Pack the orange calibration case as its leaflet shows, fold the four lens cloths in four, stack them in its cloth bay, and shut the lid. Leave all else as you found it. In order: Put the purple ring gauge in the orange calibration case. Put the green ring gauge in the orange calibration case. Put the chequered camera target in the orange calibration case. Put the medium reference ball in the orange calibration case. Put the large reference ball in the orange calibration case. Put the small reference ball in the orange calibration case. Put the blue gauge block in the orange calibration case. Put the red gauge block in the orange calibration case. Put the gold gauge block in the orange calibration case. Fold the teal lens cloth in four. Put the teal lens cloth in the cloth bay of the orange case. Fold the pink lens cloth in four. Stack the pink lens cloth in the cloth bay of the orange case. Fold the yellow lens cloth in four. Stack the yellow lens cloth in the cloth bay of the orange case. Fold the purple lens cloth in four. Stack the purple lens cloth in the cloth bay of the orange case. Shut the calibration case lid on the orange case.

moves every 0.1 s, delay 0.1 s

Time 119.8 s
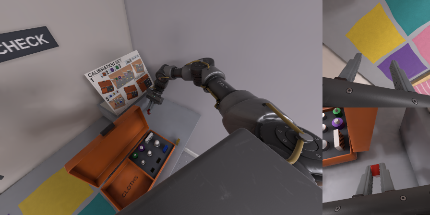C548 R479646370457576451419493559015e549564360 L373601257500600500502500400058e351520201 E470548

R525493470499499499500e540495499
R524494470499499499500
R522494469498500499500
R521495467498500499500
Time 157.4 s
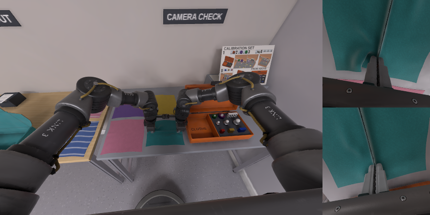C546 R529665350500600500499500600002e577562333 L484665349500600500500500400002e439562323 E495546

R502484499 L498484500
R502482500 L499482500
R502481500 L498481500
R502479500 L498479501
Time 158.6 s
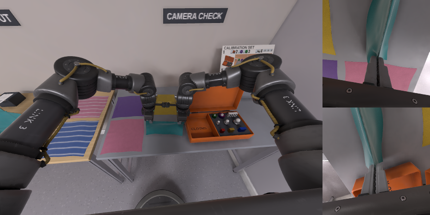C546 R528641351500600503506497600002e580547333 L484641354501600502493502400002e436546323 E495546

R500486506503509499500e499490499 L498485519504508501500
R501488506503509499500 L499488521504508500500
R500490507503509499500 L500490522504509500500
R501494506503509499500 L500494521503509500500
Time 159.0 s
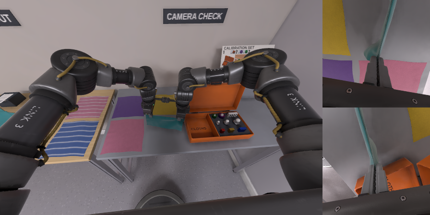C546 R527635354501600507519492598002e580542333 L483635362502600506481507402002e438540323 E495546

R501497506503509499500 L501496520504509500500
R503499505503509498500 L503498518504508499500
R503500505503508498500e493495501 L503499517504508500500
R503500504502507498500e495490500 L502500515503507500500
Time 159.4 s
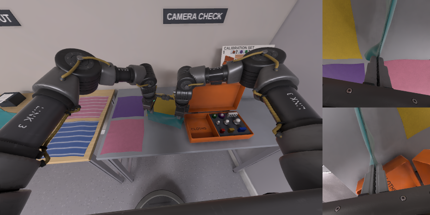C546 R527634356503599511529489595002e579542333 L484634369504599510471511405002e440540323 E495546

R502499503502506499500e494492500 L502500513502505500500
R502500501 L501500509502504500500
R503500501501503499500 L501499506
R503500500 L500499503501501500500
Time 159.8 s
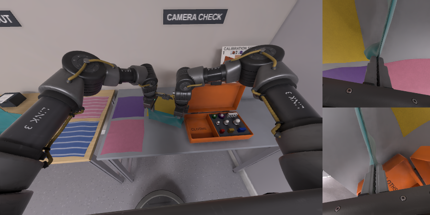C546 R528635357504599513534486593002e577540333 L486635373505599512465513407002e443542323 E495546

hold
hold
hold
hold
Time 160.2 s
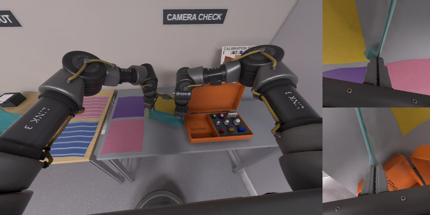C546 R528635357505599513536486592002e577540333 L486635373505599512464513407002e443542323 E495546

L499500501
hold
hold
hold
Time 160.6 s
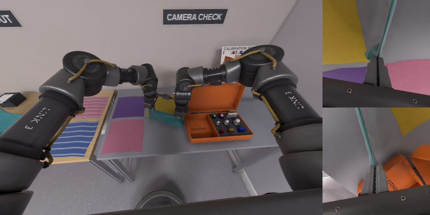C546 R528635357505599513536486592002e577540333 L486635373505599512464513407002e443542323 E495546

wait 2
R499504496 L497504496501500500500
R497508491501500499500 L496509492502500500500
R496511488502500499500 L495512489503500500500
R496511488503500498500 L494511489503500499500
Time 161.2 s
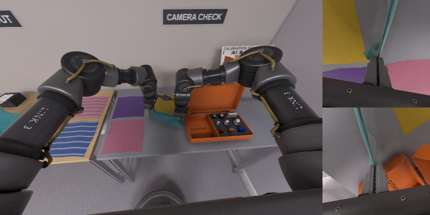C546 R527637355505599514536485592002e575542333 L485637371505599514464515408002e440543323 E495546

R496512488504500498500 L494511488504500499500
R496511488504500498500 L495511489505500498500
R496511488505500498500 L495511489505500498500
R496511488506500497500 L495511489506500498500
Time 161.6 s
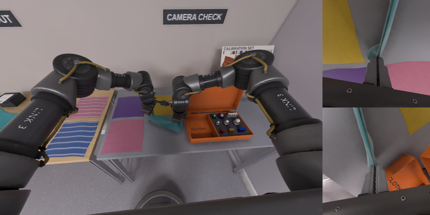C546 R526641352507598518535480592002e573544334 L484641367507598518465520409002e435544323 E495546

R496512488506500497500e482505502 L495511488506500498500
R497511488507500497500 L495511488507500498500
R496511488507500497500 L495511489507500497500
R496512488507500497500e476505500 L495512489507500497500
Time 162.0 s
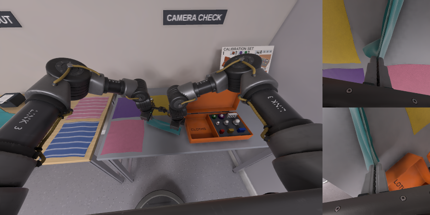C546 R524647347510596526534472590002e567548334 L482647363510596526465528410002e428547323 E495546

R496511489507500497500e470499499 L495511489507500497500e487508499
R496510489507500497500e468500498 L495511489508499498500e490507499
R496510488507500497500 L495510489508500498500e489506498
R496511488507500497500 L495511488507500497500
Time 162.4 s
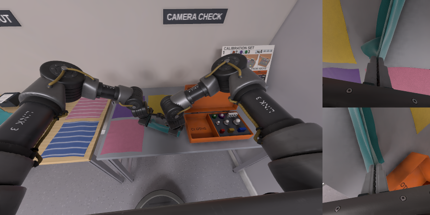C546 R522650343514592535533462586002e557547334 L481650359513593535467538414002e423549323 E495546

R496512488507500497500e466509495 L495511489506500497500
R496511489506500498500e463504494 L495511489506500498500
R496511489505500498500e466505494 L495512489506500498500
R496510488504501498500 L495511489505500498500e488518496
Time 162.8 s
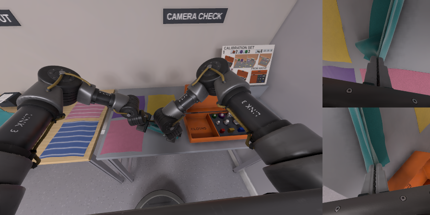C546 R520654338517588544532453583002e544550333 L479654354517589543468546417002e418552323 E495546

R497512488504501498500 L495512488504500499500e485525495
R497512488504500498500 L495512489504500499500
R496511489 L495511489
R496509489 L495509490
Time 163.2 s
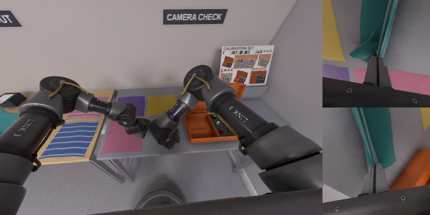C546 R519659334519585548531448580002e534556330 L477659350519586548469552420002e413561321 E495546

R497506490 L496506491501500500500
R499503492 L497503492
R499501493 L497501493
R498500493 L497500494
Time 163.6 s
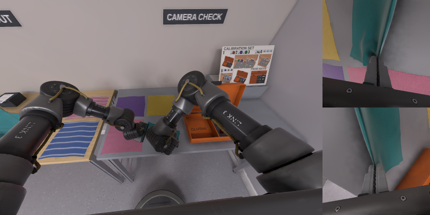C546 R517661330519585549530447579002e530559328 L476661346519585550469553421002e411564321 E495546

hold
hold
hold
hold
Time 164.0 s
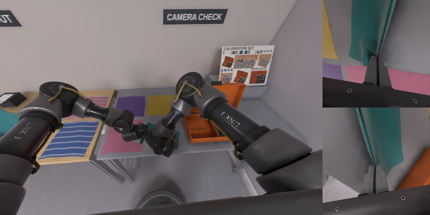C546 R517661329519585549530447579002e529560328 L475662345519585550469553421002e410564320 E495546

R501500500500501500523 L500499501500500501523
hold
hold
hold
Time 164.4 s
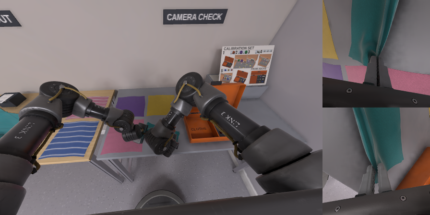C546 R517662329519585549531447579016e529560328 L475661345519585550469553421002e411564320 E495546

hold
L500500500
R499497498 L499498498
R498493496 L498494496
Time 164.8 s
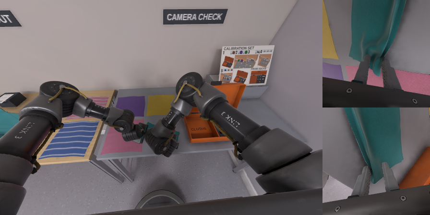C546 R517661329520585549531447579025e529560328 L475661345519585550469553421025e411564320 E495546

R497486492e488485495 L497486492
R496480488e480475492 L496479488
R496480488e479476491 L496480488
Re488484494
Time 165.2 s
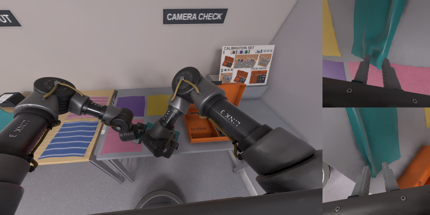C546 R516655325519585549531447579025e523552325 L473655341519585550469553421025e409559321 E495546

R499497498500500500500 L499497498
hold
hold
R500498500499499500511 L502499499499499499511
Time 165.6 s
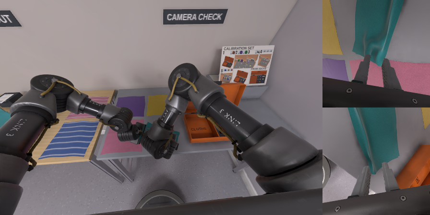C546 R515654324519585549531447579025e521551324 L473654340519585550469553421025e409558320 E495546

R499497500498498500500 L502497498498498499500
R500496503497497500500 L502496498497497499500
R501496506496496499500 L502495499495496499500
R503495509494494499500 L502495500494495498500
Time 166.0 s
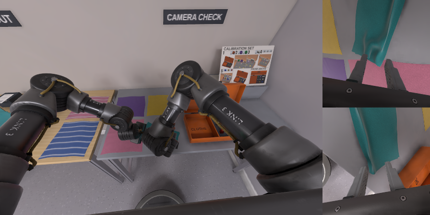C546 R515653325518586548528449581036e524549326 L474653340518586548472551419036e410557321 E495546

R503494510493493500500 L502494500493495498500
R503493511492492501500 L501493498491493498500
R502492513491491501500 L502492498490492498500
R502491514490490500500 L503491498490491498500
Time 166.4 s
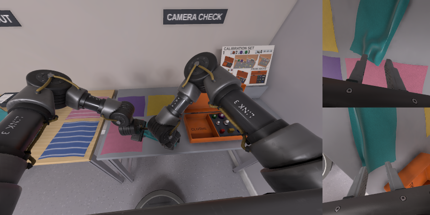C546 R516651329514590541520457588036e534545329 L474651339517590540480543412036e411554321 E495546

R503492515490489501500 L503491498490490498500
R502491516490487501500 L503491497489489498500e506488501
R502491517489486502500 L504491497489488498500e507487501
R501490518489486502500 L505490497489487498500
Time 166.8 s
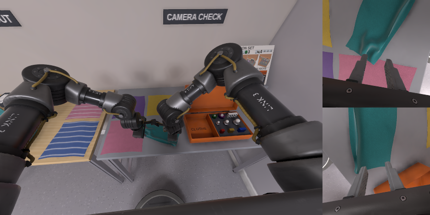C546 R517647335508595530506470595036e550540333 L475647338515595529494530405036e412550321 E495546

R501490519489485502500 L506490497489486498500
R500490519489484502500 L506491497489485498500
R499491518489484503500 L506491496490485498500
R497491518490483504500 L507491497491484499500
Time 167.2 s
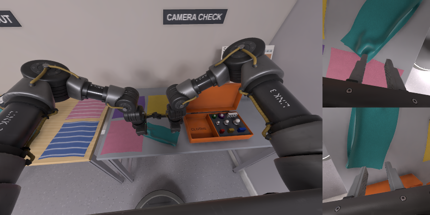C546 R517644342501599516487484598036e563536333 L477644337513598518514516402036e415547322 E495546

R497492518491483504500 L508492496491484499500
R497492517492483504500 L509492497492483499500
R497493517493483504500 L508493497494483499500
R496494516493482503500 L509495497495483499500
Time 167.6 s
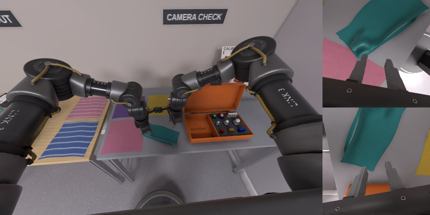C546 R516640350493600502463496593036e569535333 L481640336511599509538504408036e418546322 E495546

R495495515494482503500 L509496496496483499500
R494497513496483503500e495505501 L510497497498483499500
R494498512497483503500e493506501 L509498497499483499500
R493499510498483502500e489505501 L510499497500483499500e509500502
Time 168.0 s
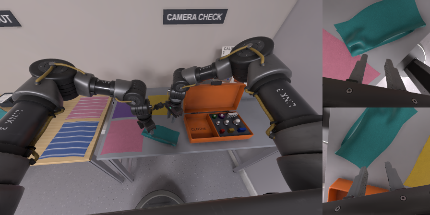C546 R514639355490599494444499583036e568536333 L484639335511599508556500417036e421546323 E495546

R493499509498484502500 L510499497501484498500
R492500507499485501500 L509500497502484498500
R492501506499485501500 L508500496502485498500
R492500505499485501500e488508501 L508500496501485499500
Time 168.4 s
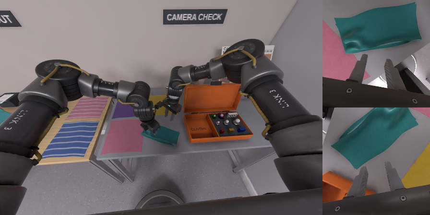C546 R511639359490599488426500567036e562537333 L488639334511599512574500433036e425547323 E495546

R493500504499486501500e490508501 L508500496501486499500
R493500503498487501500e487504500 L508500497501487499500
R493500502498488501500 L507499498502488499500
R493500502499489501500 L506500498502489499500
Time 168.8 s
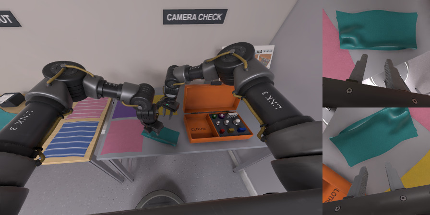C546 R509639360490598485416500554036e558539333 L491639333510598515584500446036e427548323 E495546

R494499501499489501500 L506500498501490499500
R495499501499491501500e492505500 L505500498501491500500
R496500501499492500500e492506500 L505500499501492500500
R497501500500494500500 L504500499501493500500
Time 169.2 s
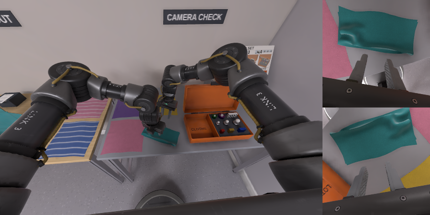C546 R506639360491598482409500542036e554540333 L493639332509598518591500458036e431549324 E495546

R497500500500495500500 L503500500500495500500
R497499500500496500500 L501500499500496500500
L501500499
R500500500500499500500
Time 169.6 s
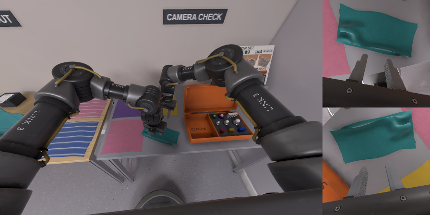C546 R505639361493598481407500536036e551541333 L494639332507598519593500464036e433549324 E495546

hold
hold
hold
hold
R498505498 L500504502501499500500
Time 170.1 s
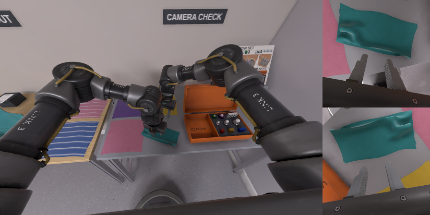C546 R505639361493598481406500535036e551541333 L494639332507598519593500464036e433549324 E495546

R498511497499499500497 L501510504501499500497
R496518495 L502518506
R496522495499499500496 L502522508501499499496
R495526494499499500500 L502525508
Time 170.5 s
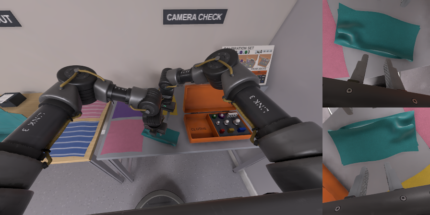C546 R504643359493598480406500535031e550543333 L495643334507598520594500465031e434552324 E495546

R496526495499499501500 L502526507501499499500e505517499
R497526495 L501526505501499500500
R499526496e497523501 L502525505
R499525496500500500500e498526500 L502525503
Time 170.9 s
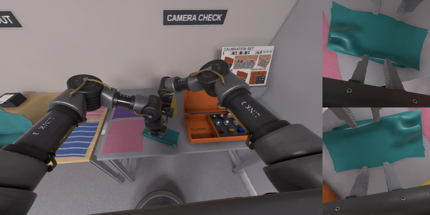C546 R503655357492597479406500534031e547552333 L495655336507597521594500467031e436560324 E495546

R499522498e497523500 L501522503
R499517499e498517499 L500518501
R499511499e498511499 L500511501
R500506499
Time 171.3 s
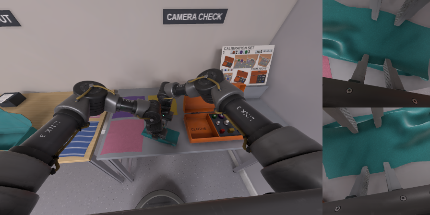C546 R503661356492597478406500534031e546559333 L496661337507597521594500467031e437565323 E495546

hold
L500500500501500500497
hold
hold
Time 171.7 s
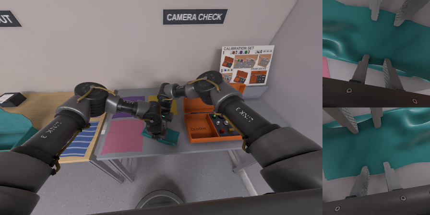C546 R503663357492597479406500534031e546561333 L496663337507597522594500467028e437566323 E495546

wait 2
R500500499 L500500500
R500502499 L500501500
R499503499 L500502501
R499504499 L500503501
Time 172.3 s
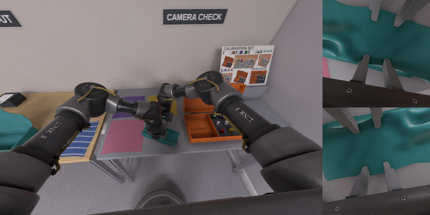C546 R503663356492597479406500534031e546561333 L496663337508597522594500467028e437567323 E495546

R499504499 L501503501
R500504499 L501503500
R500503499 L500503500
R500503499 L500503500
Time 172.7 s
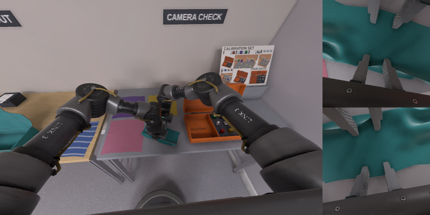C546 R502665356492597479406500534031e546563333 L496664338508597522594500467028e437567323 E495546

R500504499 L500503500
R500504499 L500503500
R500505499 L500504501
R500504499
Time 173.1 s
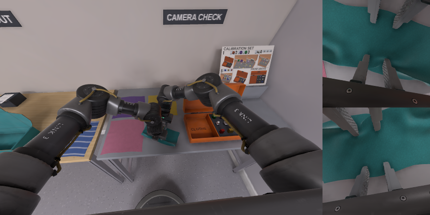C546 R502665356492597479406500534031e546563333 L496665338507597522594500467028e437568323 E495546

L500503501
hold
R500504499499500500493 L500503501499500500496
R500503499
hold
